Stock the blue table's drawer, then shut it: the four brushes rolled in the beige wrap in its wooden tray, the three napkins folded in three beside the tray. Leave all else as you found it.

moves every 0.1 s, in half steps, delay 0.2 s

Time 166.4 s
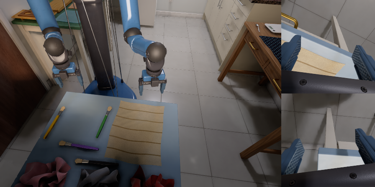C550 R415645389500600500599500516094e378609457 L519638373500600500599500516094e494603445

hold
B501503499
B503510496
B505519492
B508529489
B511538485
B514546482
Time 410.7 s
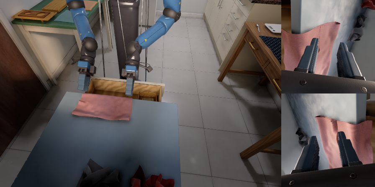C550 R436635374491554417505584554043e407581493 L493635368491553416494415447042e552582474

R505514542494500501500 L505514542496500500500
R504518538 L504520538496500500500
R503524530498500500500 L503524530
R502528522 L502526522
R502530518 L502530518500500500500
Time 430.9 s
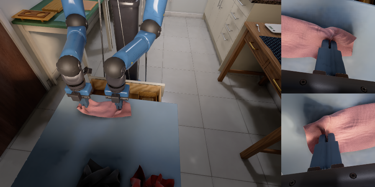C550 R443641354500600500599500489003e428582432 L482641352500600500599500490002e516583424

R500490504 L502490504
R503478510 L503478506
R503474512 L503474508502500500500
R503476512 L505476511
R503476512 L505478511
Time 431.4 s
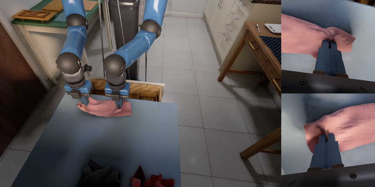C550 R443637355500600500599500489003e428583434 L482637353500600500599500490002e517583425

R504478514 L503480512
R504484518 L504484516
R504488522 L504488522
R507490525 L505490526
R507492525 L505490528
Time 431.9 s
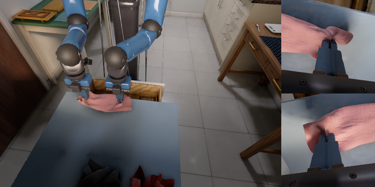C550 R444632360500600500599500489003e428584437 L484632357500600500599500490002e518584428

R505492528 L505492528
R503492526 L505494526
R502496516 L504496514
hold
L500500500
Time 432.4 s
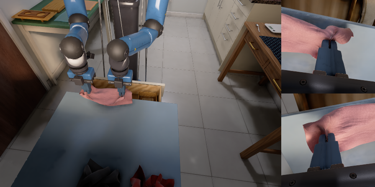C550 R445630366500600500599500489003e427586442 L485630364500600500599500490002e520586434

hold
hold
hold
R500512500 L500510500
R500522500 L500522500
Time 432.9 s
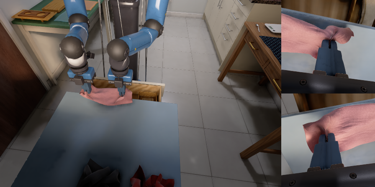C550 R445630366500600500599500489003e427586442 L485630364500600500599500490002e520586434

R500526498 L500528500
R500526498 L500526500
R500526498 L502526500498502500500
R500526500498500500500 L502524500
R500524500 L500524500
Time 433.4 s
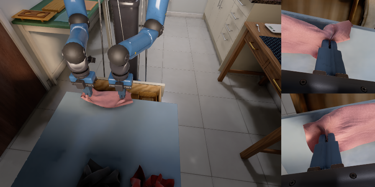C550 R445637365500600500599500489003e427586443 L485637364500600500599500489002e521586435

R502522498 L500522500
R500522498 L500522498
R500522498 L500522498
R500522498 L500522498
R500520498 L500520498
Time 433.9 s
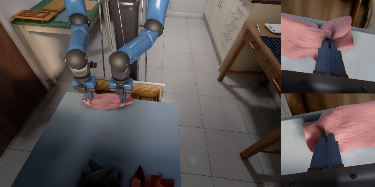C550 R445644365500600500599500489003e427586443 L485644363500600500599500489002e521586435

R500512500 L500512500
hold
hold
hold
L504500500500498500512
L510500497502498500526
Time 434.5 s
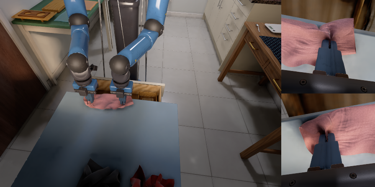C550 R445646365500600500599500489003e427586443 L485646363500600500599500489002e521586435

L514500496
L514500498500500500540
L516500500
L516500498500500500538
L512498499
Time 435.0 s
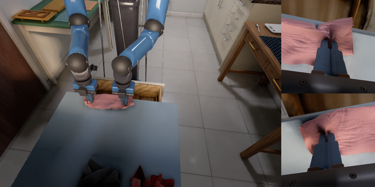C550 R445646365500600500599500489003e427586443 L488647363500600500599500490019e522586435

L506498499
L504498500
L504496500500500500506
L500490502
L496482502
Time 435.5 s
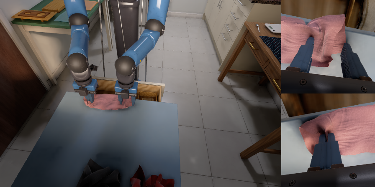C550 R445646365500600500599500489003e427586443 L490646362500600500599500490055e522586435

L496478500
L496478498
L494478501
L494480501
L498488500
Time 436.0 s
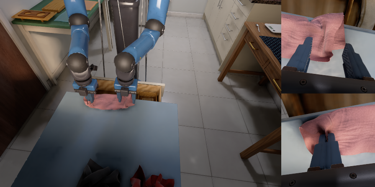C550 R445646365500600500599500489003e427586443 L490641362500600500599500490056e522586435

L500496500
hold
hold
L506500503500500500494
L513502505
L515502504
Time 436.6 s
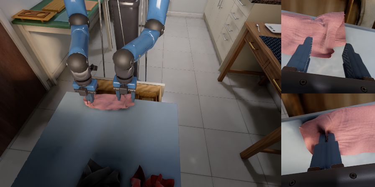C550 R445646365500600500599500489003e427586443 L489639362500600500599500490056e522586435

L515502504498500500494
L515502504
L515504506500500498494
L513504507
L511508505500500500494
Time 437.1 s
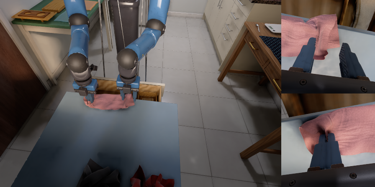C550 R445646365500600500599500489003e427586443 L493640364500600500599500490039e524587438

L511514505
L509522507500500500494
L507526505
L505528506500500500494
L502518504
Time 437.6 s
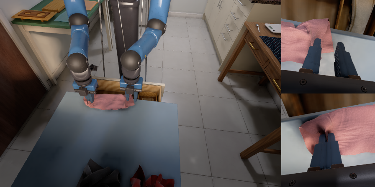C550 R445646365500600500599500489003e427586443 L496644365500600500599500490027e525587440

L502504502500500500494
hold
L500500500500500500495
hold
L500502500500500500497
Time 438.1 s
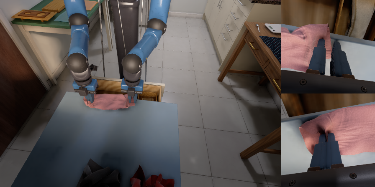C550 R445646365500600500599500489003e427586443 L497647366500600500599500490009e525587441

L500504500
L500504500500500500497
L500506500
hold
hold
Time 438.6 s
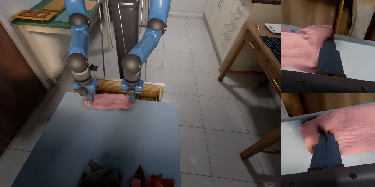C550 R445646365500600499599500489003e427586443 L496647366500600500599500490000e525587441

L501504494
L503504488
L502504484
L500504484
L500504484
L500504484
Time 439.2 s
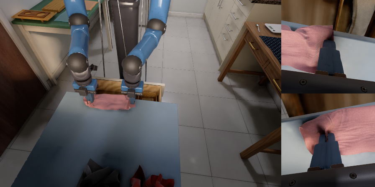C550 R445646365500600500599500489003e427586443 L497647363500600500599500490000e524587438

L502506484
L502504484
L502504482
L500504482
L501504490
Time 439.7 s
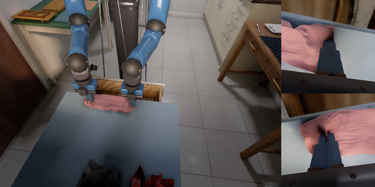C550 R445646365500600499599500489003e427586443 L497647359500600500599500490000e523586434

hold
hold
L500492500
L500478500
L500472498
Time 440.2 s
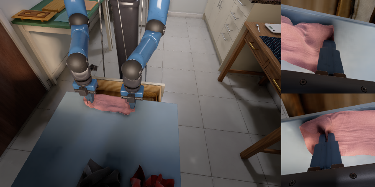C550 R445646365500600500599500489003e427586443 L497647358500600500599500490000e523586433

L496474500500500500540
L490478501500500500540
L484484502500500500540
L480492500500500500540
L478494502500500500540
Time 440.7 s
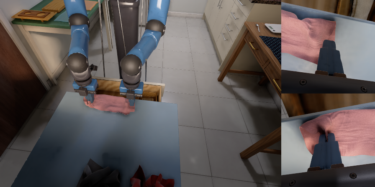C550 R445646365500600500599500489003e427586443 L495640358500600500599500490016e522586433

L478494504
L478494502
L478494502
L480496502
L488498501
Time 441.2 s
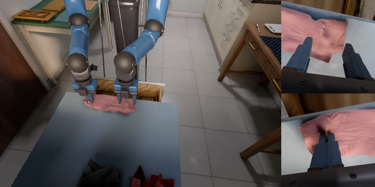C550 R445646365500600500599500489003e427586443 L489639358500600500599500490056e521585431

L496498500
hold
hold
L502502486492500501494
L505504473482500502500
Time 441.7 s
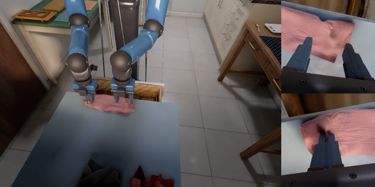C550 R445646365500600500599500489003e427586443 L487638358500600500599500490056e520585431

L505504469480500502500
L505504469480500502500
L507504469480500502494
L507504469478500502500
L505504469478500502494
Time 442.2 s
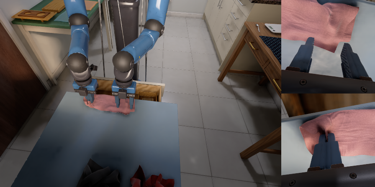C550 R445646365500600500599500489003e427586443 L489640350498598482599500490045e522586434

L503508472480500502500
L504514477488500501494
L504520483
L502524486500500500494
L501524490
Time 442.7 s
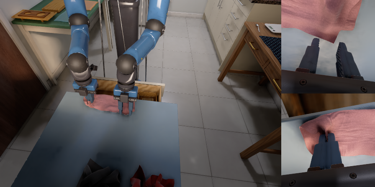C550 R445646365500600500599500489003e427586443 L490643343497595469599500490033e523586435

L501514494500500500494
hold
L500500502500500500494
hold
L500500500500500500495
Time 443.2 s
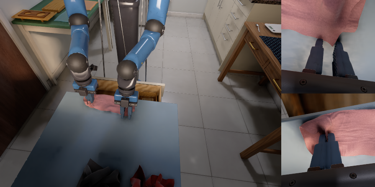C550 R445646365500600500599500489003e427586443 L490646342497595469599500490015e522586434

hold
L500498500500500500497
L500500500
L500504500500500500497
hold
